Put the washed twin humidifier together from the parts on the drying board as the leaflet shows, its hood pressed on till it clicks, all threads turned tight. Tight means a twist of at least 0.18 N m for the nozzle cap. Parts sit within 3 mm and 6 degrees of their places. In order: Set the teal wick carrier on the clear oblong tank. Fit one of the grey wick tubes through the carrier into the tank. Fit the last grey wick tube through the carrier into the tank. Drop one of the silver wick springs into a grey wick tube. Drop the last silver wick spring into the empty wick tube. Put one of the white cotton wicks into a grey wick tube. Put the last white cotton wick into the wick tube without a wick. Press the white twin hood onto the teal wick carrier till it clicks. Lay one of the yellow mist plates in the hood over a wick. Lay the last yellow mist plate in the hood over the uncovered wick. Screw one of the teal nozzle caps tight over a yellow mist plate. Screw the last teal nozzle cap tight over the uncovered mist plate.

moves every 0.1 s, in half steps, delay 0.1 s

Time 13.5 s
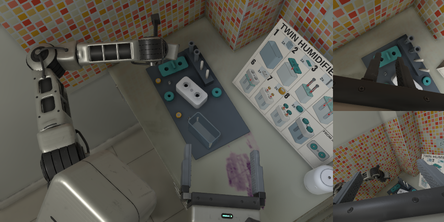C570 R518641283505510599598517493110e544692196 L489734391513585552597499477030e410686357

L510546500496472501500e579414503
L515556501496468499500e585456504
L515562501494464499500
L515562501494462499500
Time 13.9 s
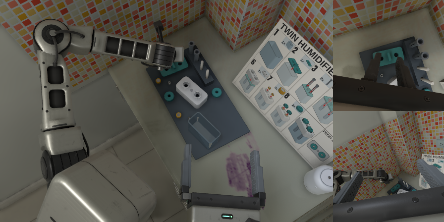C570 R518641283505510599598517493110e544692196 L491744391501586551600499499030e425665358

L513560501496462499500
L513560501496462499500
L510552500496468501500
L510542498496476501500e559506489
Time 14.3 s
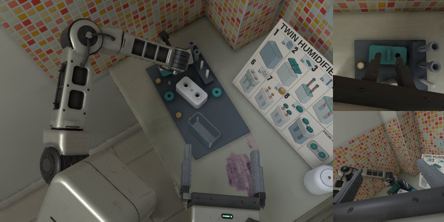C570 R518641283505510599598517493110e544692196 L494757392487588547596499527030e444665357

L506524499498486498500e539500491
L502508500500494498500
hold
hold
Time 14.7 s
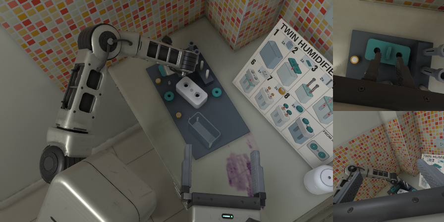C570 R518641283505510599598517493110e544692196 L495763391482588543592500539030e452666356

L501502504
L499508506
L499510506
L499510506
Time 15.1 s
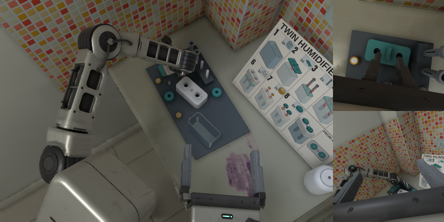C570 R518641283505510599598517493110e544692196 L495764392482588543592500539030e452667356

L499510504
L499510504500500502500e513498495
L499508504e515498495
L499506504e511496495
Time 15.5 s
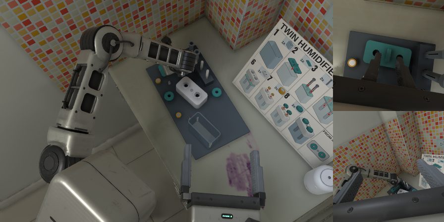C570 R518641283505510599598517493110e544692196 L494766393482588543592500539030e454668356

L497506505e505496497
L499506504
L499508504
L499510504
